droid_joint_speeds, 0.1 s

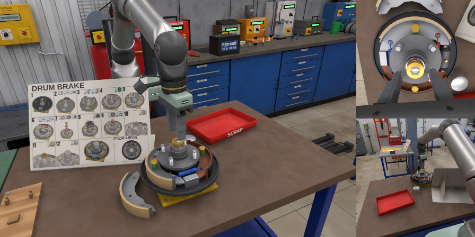R joints 2 52 7 60 -6 69 89, 709 18 173, 0 0 -100, -100 -10 0, 46. Torso joints 587. Camera 1232 -169 487, -84 31 -44, 37 93 -6

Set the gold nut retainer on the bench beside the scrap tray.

[0.00, 0.08, -0.01, -0.04, 0.00, -0.04, -0.01, 0.58, -0.001]
